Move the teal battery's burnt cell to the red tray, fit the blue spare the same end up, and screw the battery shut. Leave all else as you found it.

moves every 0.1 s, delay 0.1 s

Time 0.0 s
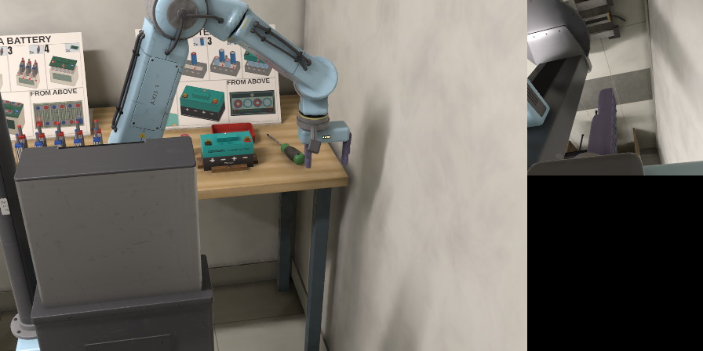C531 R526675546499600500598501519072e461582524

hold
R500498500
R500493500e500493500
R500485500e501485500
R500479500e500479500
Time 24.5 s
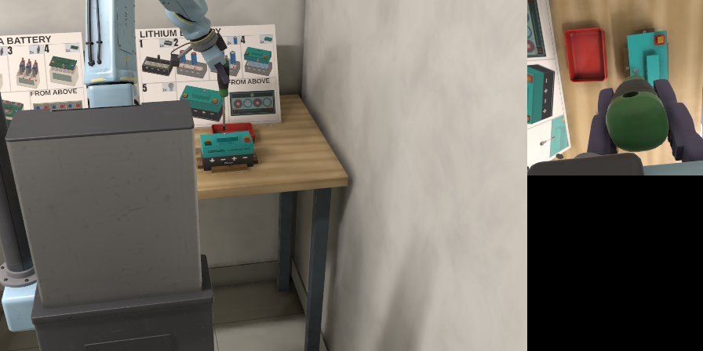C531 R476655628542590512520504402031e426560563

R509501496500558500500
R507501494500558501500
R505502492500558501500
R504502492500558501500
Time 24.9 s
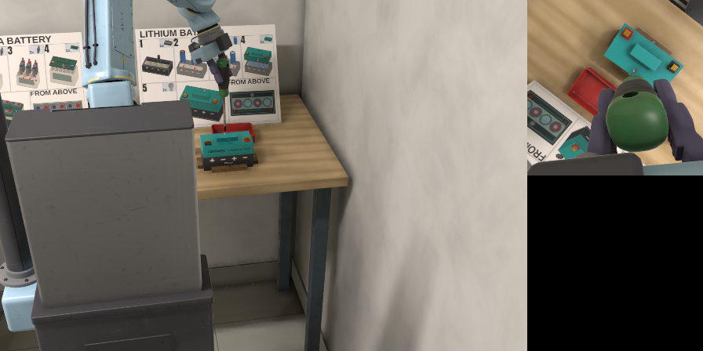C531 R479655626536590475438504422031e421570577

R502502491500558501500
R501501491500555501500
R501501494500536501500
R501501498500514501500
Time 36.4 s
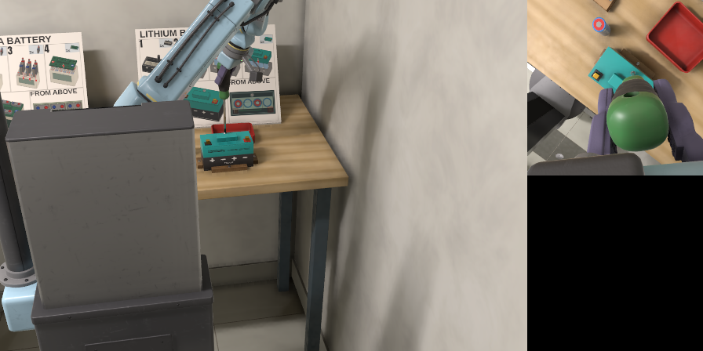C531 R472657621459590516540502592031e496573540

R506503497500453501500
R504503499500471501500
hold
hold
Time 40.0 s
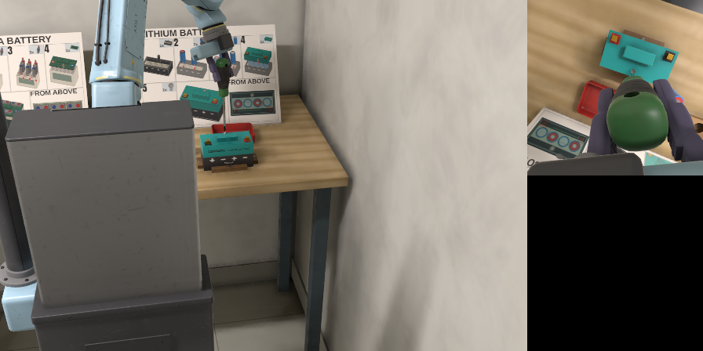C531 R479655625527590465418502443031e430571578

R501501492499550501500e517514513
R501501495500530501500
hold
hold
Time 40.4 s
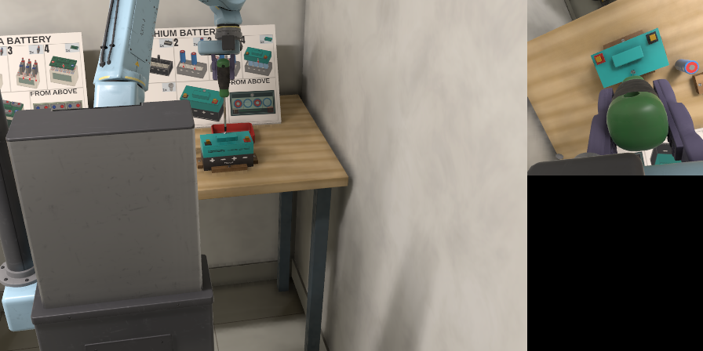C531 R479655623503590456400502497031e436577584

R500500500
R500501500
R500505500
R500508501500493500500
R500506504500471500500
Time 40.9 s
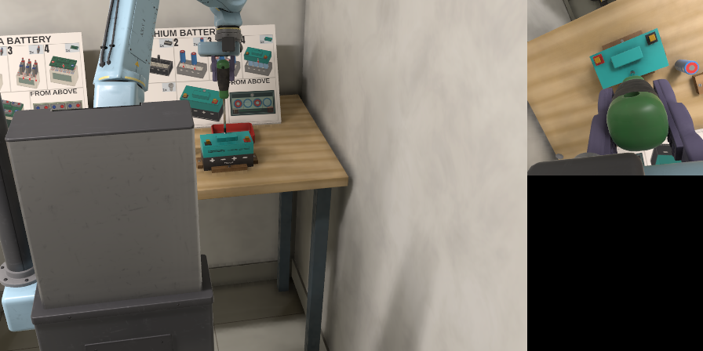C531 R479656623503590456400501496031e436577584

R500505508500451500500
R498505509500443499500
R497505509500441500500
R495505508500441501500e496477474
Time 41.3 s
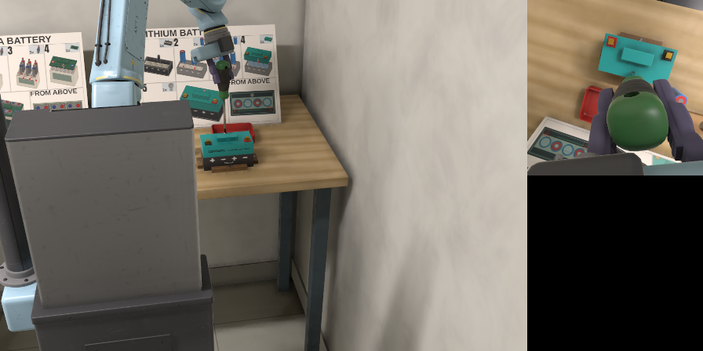C531 R479656626532589468426502432031e431573580

R494505508500440501500e502476470
R493504506501441501500e506477469
R492504504501442501500e512479469
R491504503501440501500e519480469
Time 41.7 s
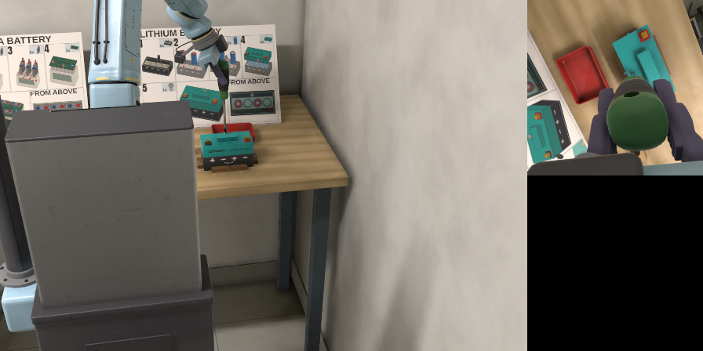C531 R477657628545589503505501400031e430563568

R491504501501445501500e524484472
R492504500501456501500
R494504499501465501500
R495503499501469501500
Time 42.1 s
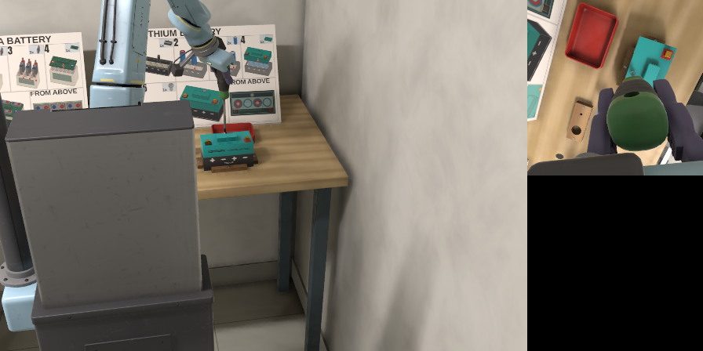C531 R474657628531589532570501429031e439556556

R495503499501470501500e527498486
R496504499501472501500e527500488
R496503498500473501500e530501488
R497503498501474501500e534503488
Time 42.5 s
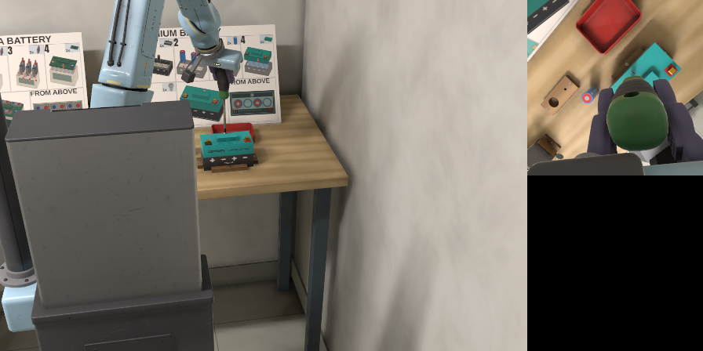C531 R472657627515590541594500465031e449554550

R497503497501474501500
R497503497501473501500e537507488
R498503497500472501500
R498503497500471501500
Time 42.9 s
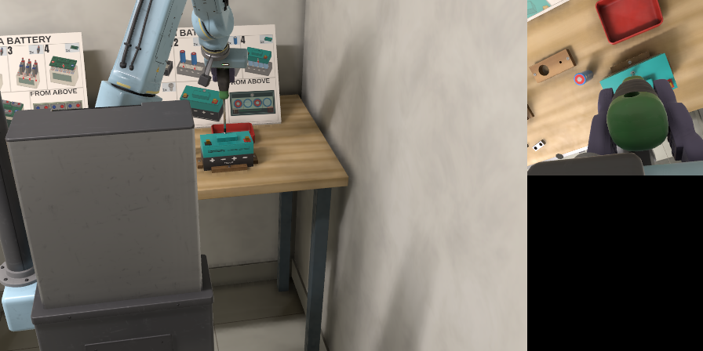C531 R471657625500590544600501498031e463556544

R499502496501470501500e542516488
R500502495501465501500
R501502494501457500500
R503502494500452501500
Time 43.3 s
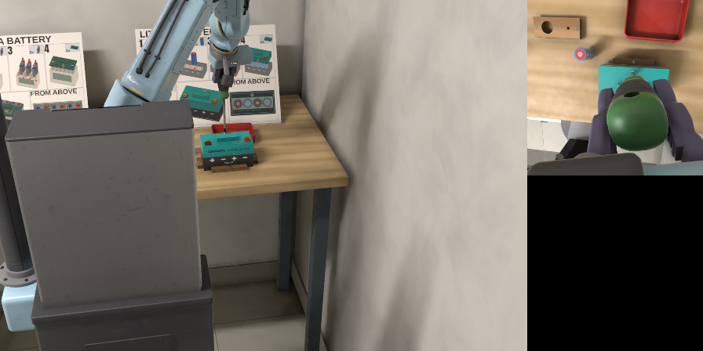C531 R471657623477590537586501551031e480562539

R504502494500450501500
R505503494501449500500
R506503495501450501500
R506503497501452501500
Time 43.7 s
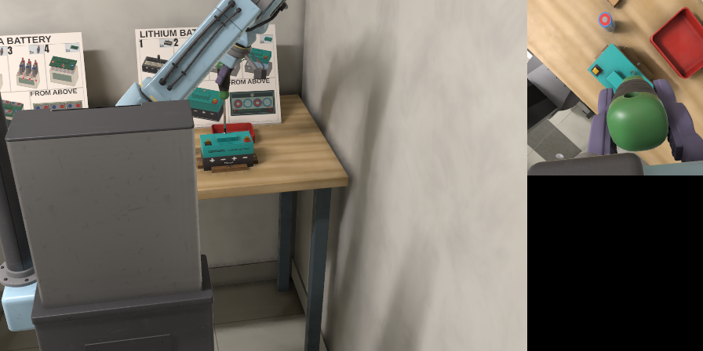C531 R473657620458590511529501596031e499576540

R504503498500464500500
R502503499500483500500
hold
R500503500500499501500
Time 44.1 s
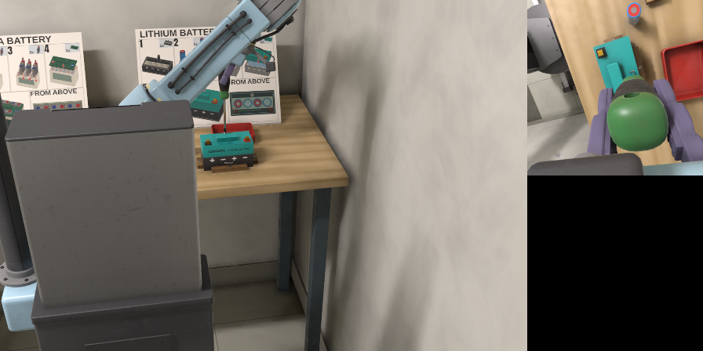C531 R474657620456590493488502599031e503584547

hold
hold
R499500500
R499494500500500500500
R497492500500512500500
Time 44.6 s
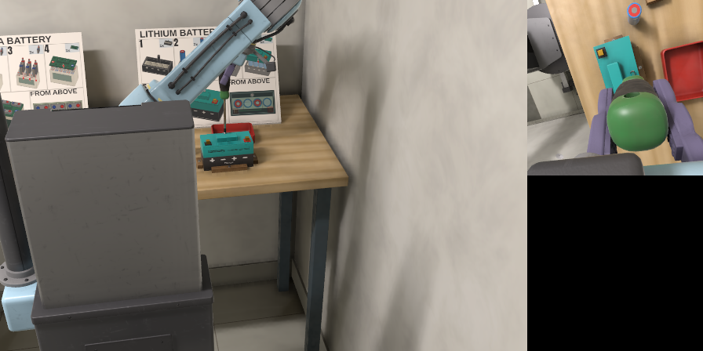C531 R475657620456590493488502599031e503584547

R495494502500532500500
R495498503500544500500
R495499504501548500500
R495499505501549500500
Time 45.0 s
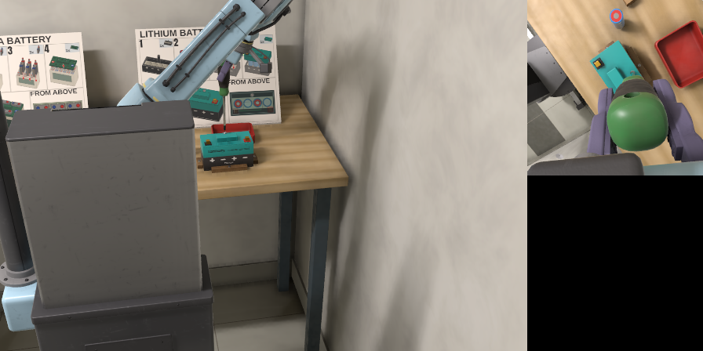C531 R473655621457590510527502596031e500577541

R496499506500548500500
R497500507500547501500
R498500506500543501500
R500500505500536500500
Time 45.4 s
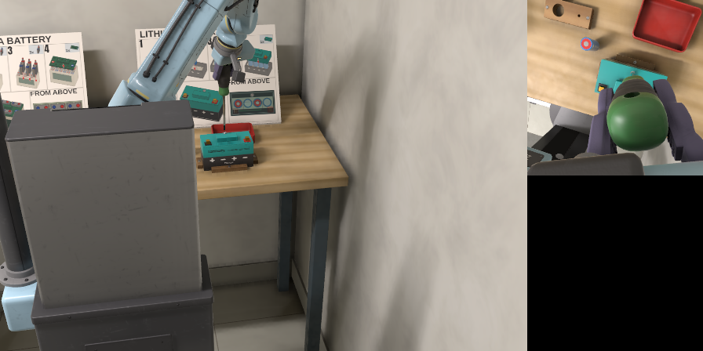C531 R471655623475590536584502554031e484563537

R500500505499530499500
R500500505499528500500
R500500504500528500500e464491512
R501500503500527500500e468494511
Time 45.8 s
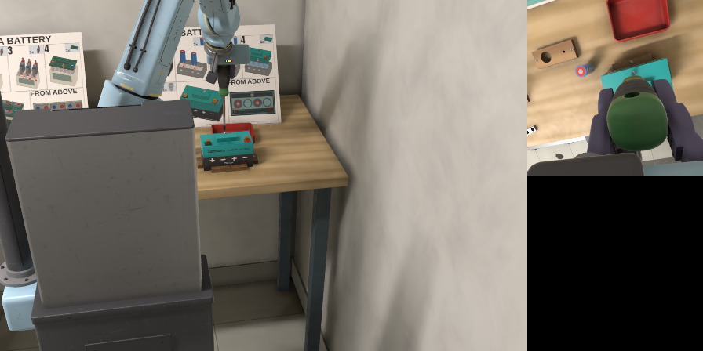C531 R471655625495590544600502507031e466556542

R502500503500526500500e470496512
R502500503499527500500e470497513
R501500503499527500500e473499514
R502500503500527500500e477500513
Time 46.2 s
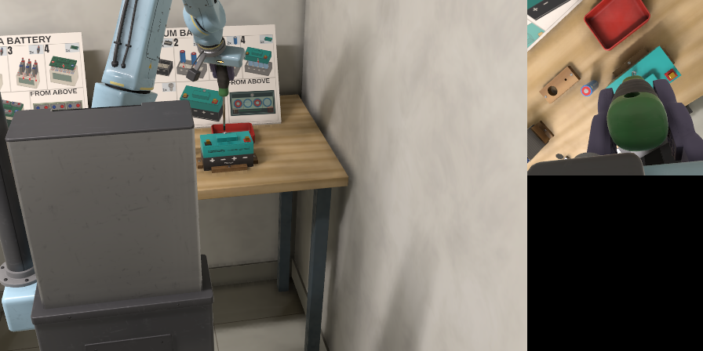C531 R472655627513590542595502467031e453554547

R504500503500528500500
R504500503500528500500
R503500502500527500500
R504501501500535500500e482508518
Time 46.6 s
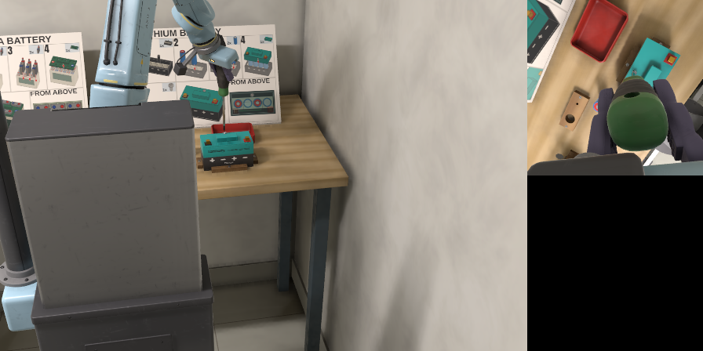C531 R473655628527590535577502436031e443554553

R507501501499548500500
R508501501499557500500
R508501499500559500500
R508501496500558500500
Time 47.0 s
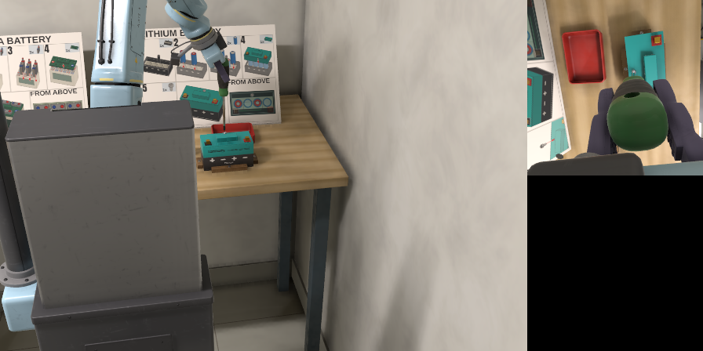C531 R476655628543590508516501401031e435559563

R507501494500557501500
R505502493500558501500e507522528
R505502492500558501500
R503501492500557501500
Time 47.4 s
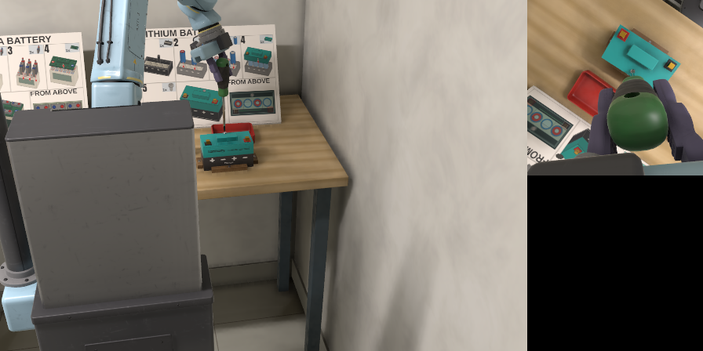C531 R479655626534590472434502425031e433569576

R501501491500558501500
R500501494500542501500
R501500497500519501500
hold
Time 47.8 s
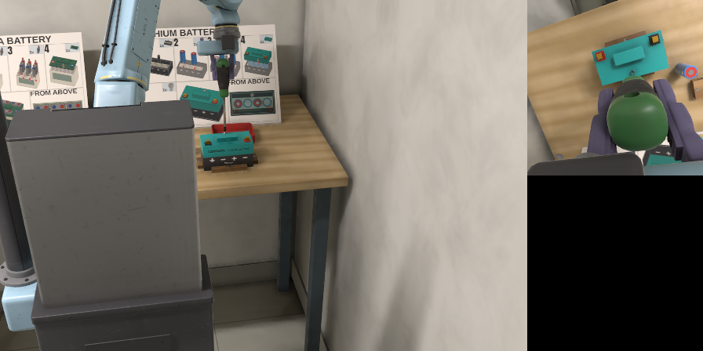C531 R479655623505590456400502493031e438575583

R500500499500500500500
hold
hold
R500503500
R500507500
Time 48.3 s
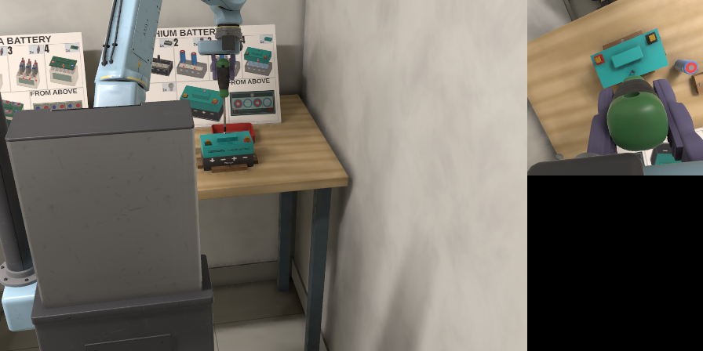C531 R479655623503590456400501497031e438576583

R500508502500485500500
R501505506500462500500
R499505508500447499500e489487487
R498505509500441499500
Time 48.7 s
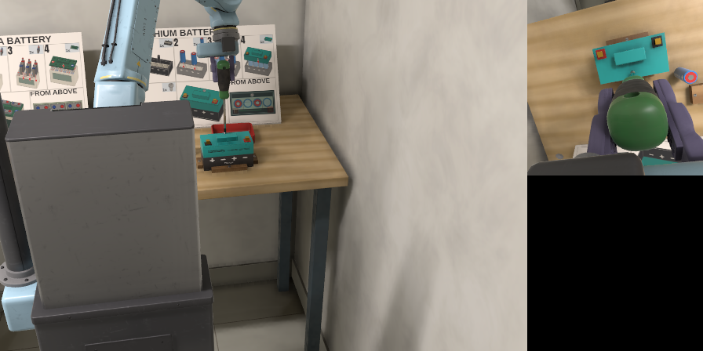C531 R480656624514590458404501471031e436575582

R497505509500441500500
R495505508500441500500
R494505507500442500500
R492504505500442501500
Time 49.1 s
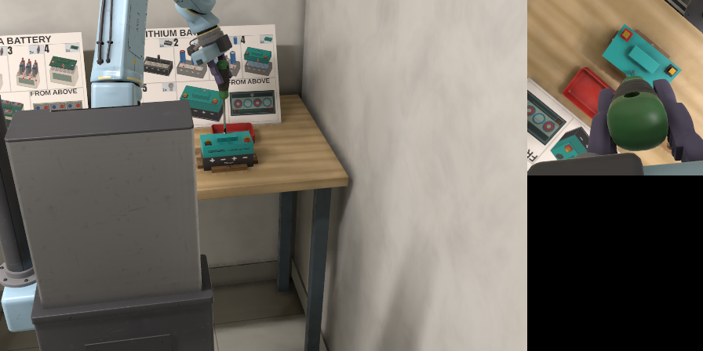C531 R478656627542589484461501408031e432566572

R492504504500441501500
R491504501501441501500
R492504500501449501500
R494504499500461500500
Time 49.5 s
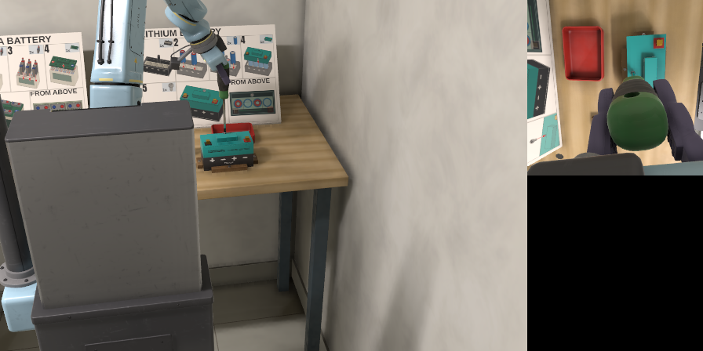C531 R475656628539590521545501411031e437557559

R495504499500468500500
R496503498501470501500
R496503498501471501500
R497504498500472501500e531501488
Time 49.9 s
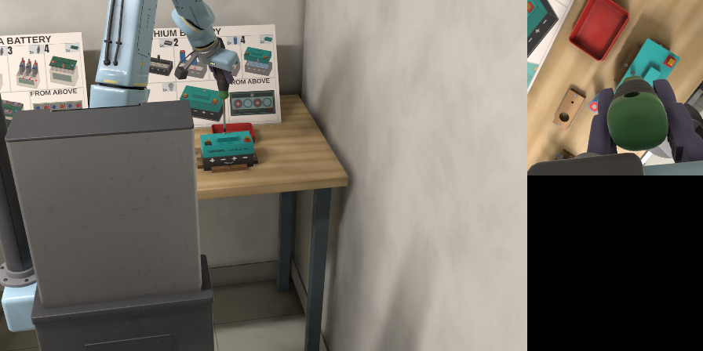C531 R473657627524590537584501445031e446555551

R497504498500472500500e532503488
R497503497501472501500e535504487
R498503497501473501500
R498503497500472500500e537509488
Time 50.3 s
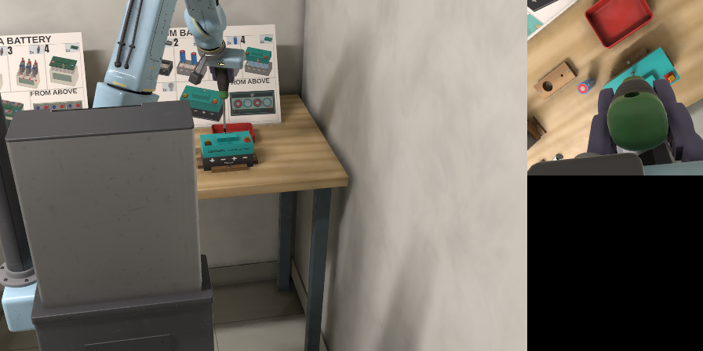C531 R472657626509590543598500479031e459555545

R499503497500471500500
R500502496501472501500
R501502495501469501500
R501502495500462500500
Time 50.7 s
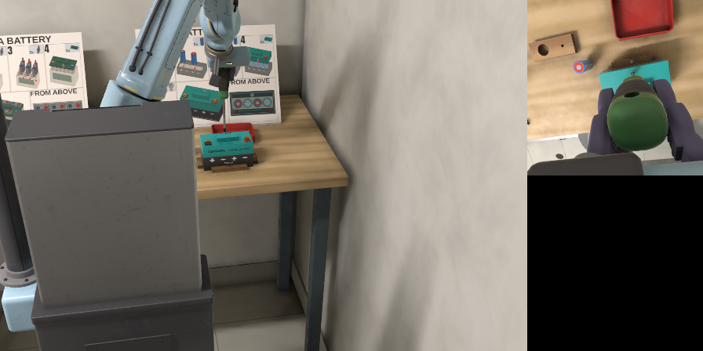C531 R471657624488590542597501525031e475559540

R502502494500456500500
R504502494501453500500
R505502494501451501500
R505502495500451500500
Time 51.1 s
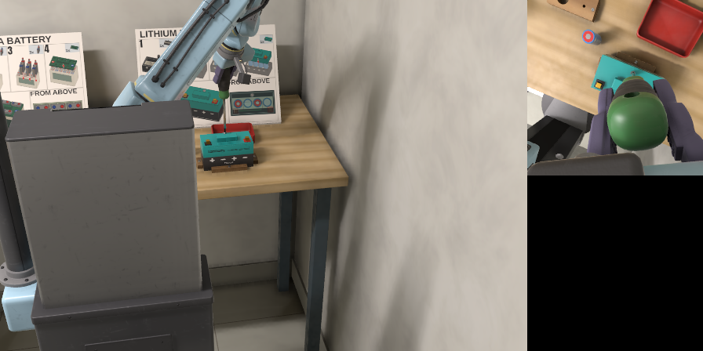C531 R471657622466590527564501577031e496572537

R506503496500453500500
R506503497501455500500
R505503498501468500500
R502503500500487500500
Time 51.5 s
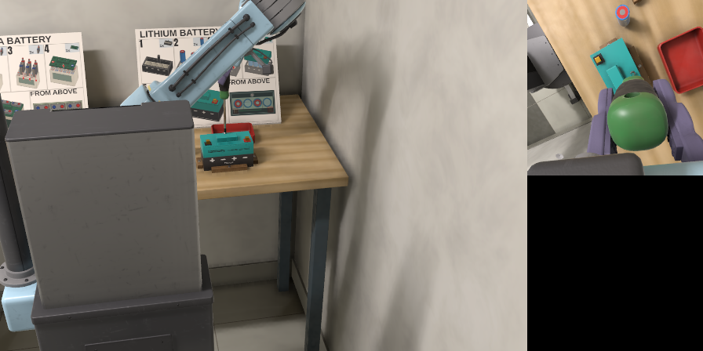C531 R474657620456590498499501600031e505585544

hold
hold
R500497500
R500493500500503500500
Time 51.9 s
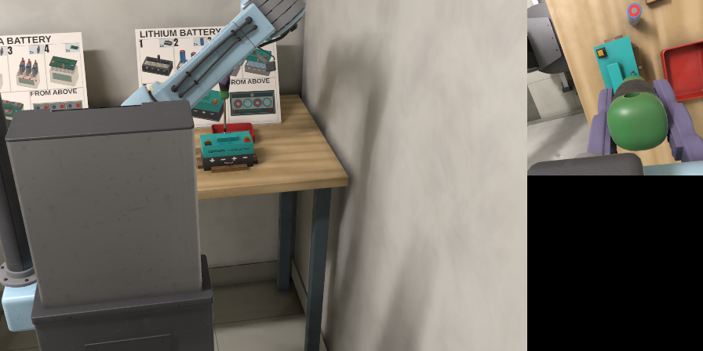C531 R474657620457590493488501599031e505587546

R498493501500519500500
R495496502500536501500
R494498503500545501500
R495499505500547500500
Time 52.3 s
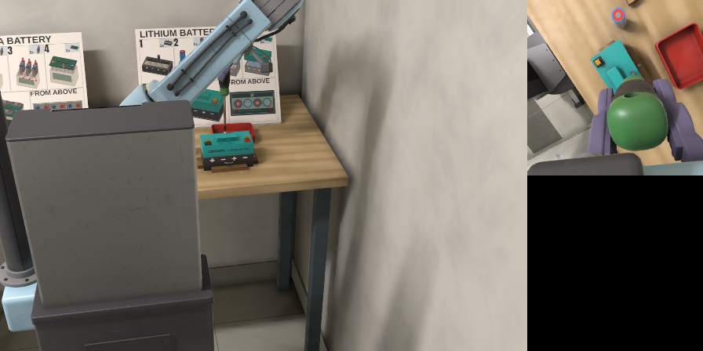C531 R473655620457590509524502597031e504582541

R496500505500546500500
R496500506500546500500
R497499506500547500500
R498499506500542500500
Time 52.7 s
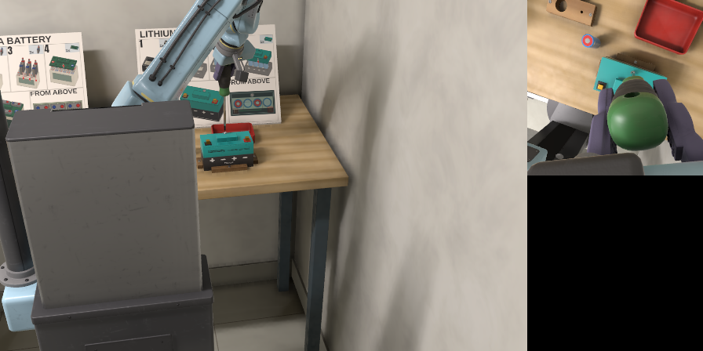C531 R471655623473590535581502559031e491568536

R500500506500535500500
R500500505500530500500
R500500504500528500500
R500500503500528500500e463490513
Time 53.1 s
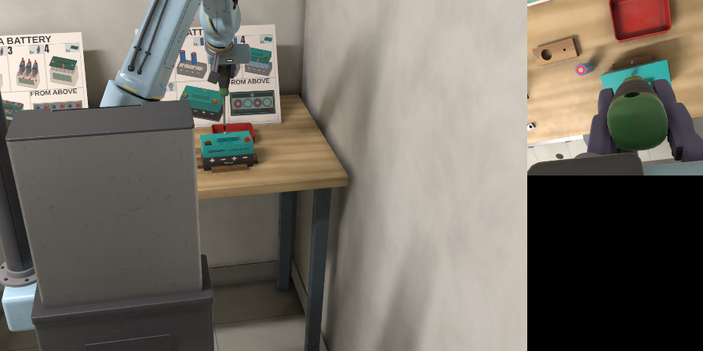C531 R471655625491590543599502516031e472558540

R501500504500527500500
R502500504499526500500e469495513
R502500503499526500500e473497513
R502500503500527500500e476499513
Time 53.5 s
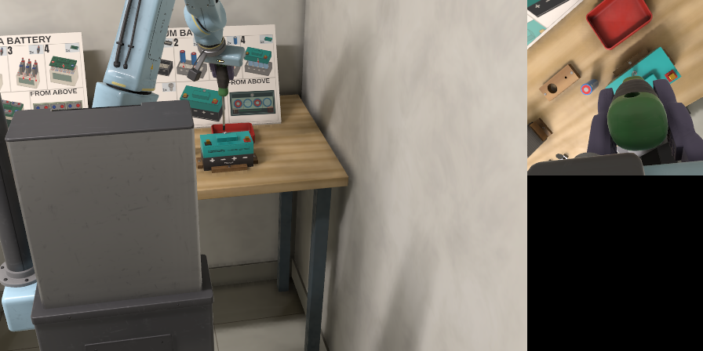C531 R472655627511590543596502470031e457554545

R502500503500528500500
R503500503500528500500e477502514
R503500503500529500500
R505501502499531500500
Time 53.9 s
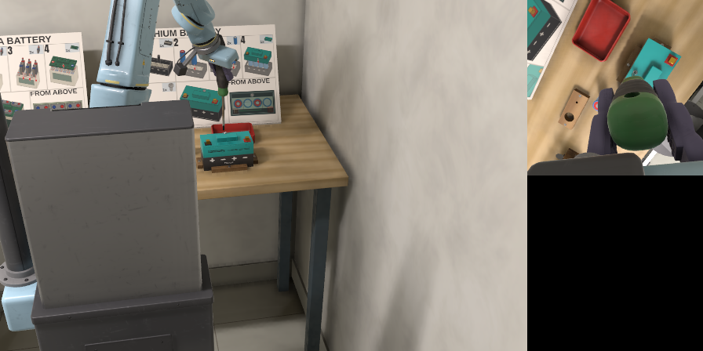C531 R473655628526590536579502438031e446554551

R506501502499541500500
R508501501500552500500e484513528
R508501499500557500500
R509501497500558501500
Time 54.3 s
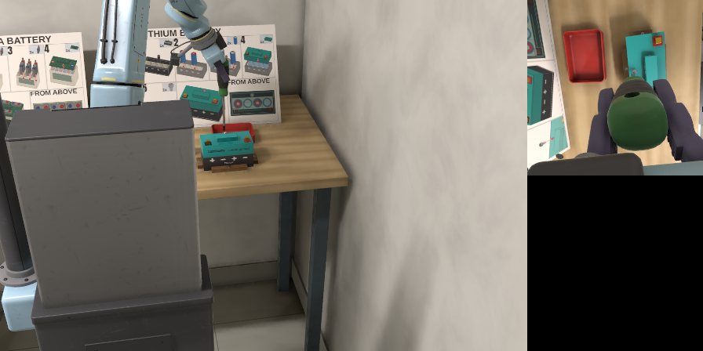C531 R476655628543590510518502402031e438558560

R507501496500558501500
R506501494499557501500
R505502492499558501500
R503502492500559501500e511521522
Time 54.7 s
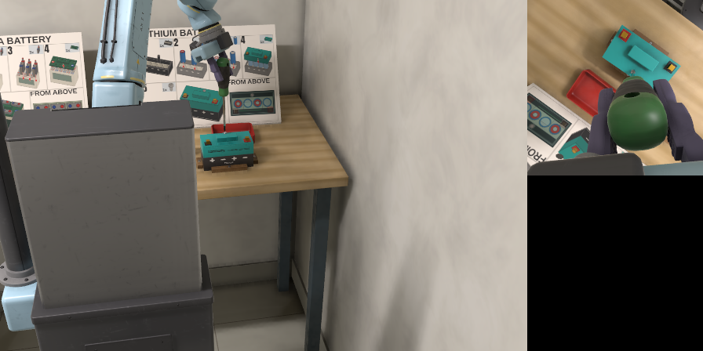C531 R479655626535590473436502423031e436566573

R502501492500557500500e515517517
R501500491500554500500
R500501495500533501500
R500501498500512501500
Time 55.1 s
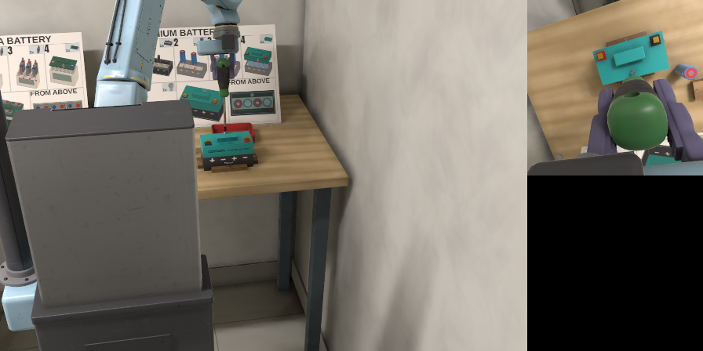C531 R480655623505590456400502493031e440574581

hold
hold
R500504500
R500508500500495500500
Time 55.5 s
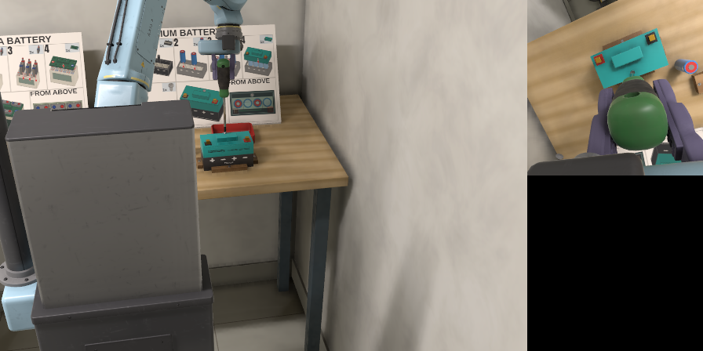C531 R479655623502590456400501497031e441575582

R501507503500475500500
R500505507500454499500
R499505509500444499500
R497505509500441500500e491483481
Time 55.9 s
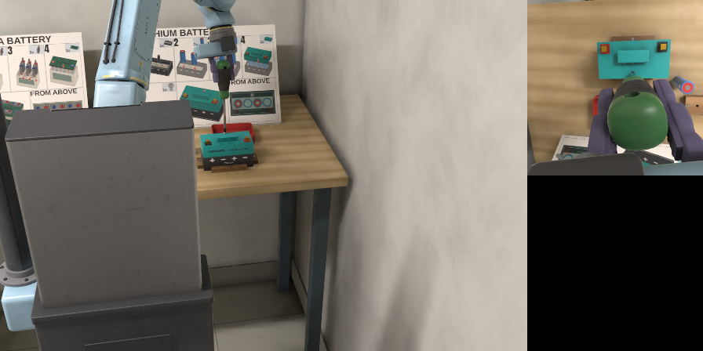C531 R480656625522589461412502453031e439573580

R496505508500442500500e496480476
R494505507500441500500
R493505506500441500500
R492505504500441501500
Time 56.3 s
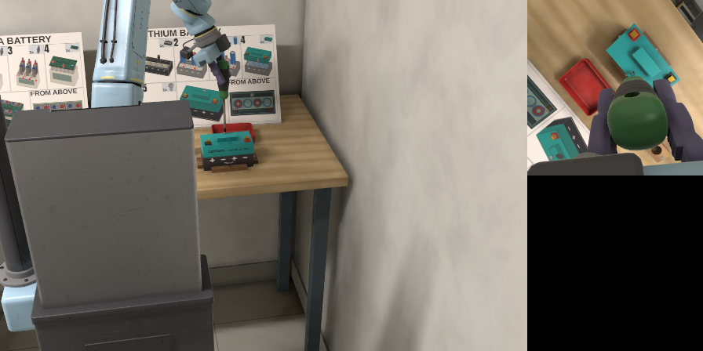C531 R478656627544589491479501402031e436565570

R491504502500441501500
R491504501500443500500
R492504500500454500500
R495504499501465501500
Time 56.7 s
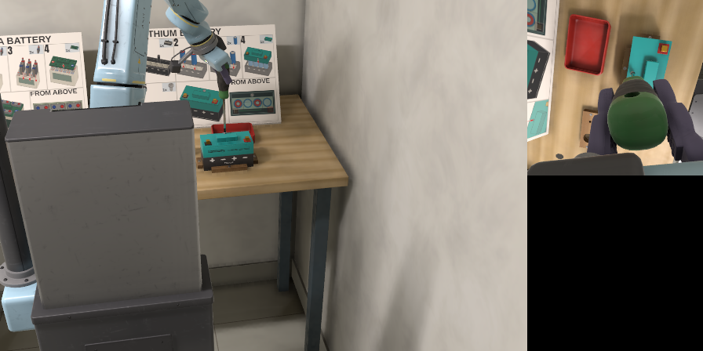C531 R475656628538589524552501414031e440557558

R496504499501470501500
R496503498501471501500
R496503498500471500500
R497504498500472500500e530502488
